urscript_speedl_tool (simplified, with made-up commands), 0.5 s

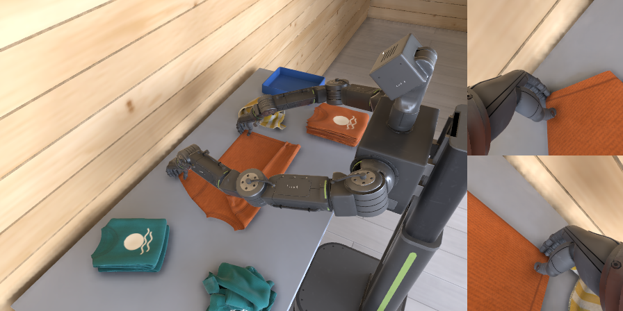R 2 967 1184, -3 100 2, -86 -4 50, 22, tips 13 21 104, 18 55 105, 3 56 105, -11 57 102, -23 57 92. L -258 967 933, -3 100 2, 74 3 -67, 25, tips 12 -19 104, 17 -58 105, 4 -57 106, -10 -59 102, -23 -60 92. Base. Camera 981, -3 68 73, 100 5 0

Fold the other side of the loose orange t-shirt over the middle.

right: speedl(in_tool([0.002, -0.013, -0.002, 0.00, 0.00, 0.00]), a=5)
right: rq_move(233)
right: set_thumb([0.000, 0.010, 0.000])
right: set_index([0.000, -0.015, 0.000])
right: set_middle([0.000, -0.015, 0.000])
right: set_ring([0.000, -0.013, 0.000])
right: set_little([0.002, -0.018, 0.000])
left: speedl(in_tool([0.001, 0.015, -0.002, 0.00, 0.00, 0.00]), a=5)
left: rq_move(232)
left: set_thumb([0.000, -0.010, -0.001])
left: set_index([0.000, 0.017, -0.002])
left: set_middle([0.000, 0.018, -0.002])
left: set_ring([0.000, 0.013, 0.000])
left: set_little([0.000, 0.016, 0.000])
set_base([0.000, 0.000, 0.000])
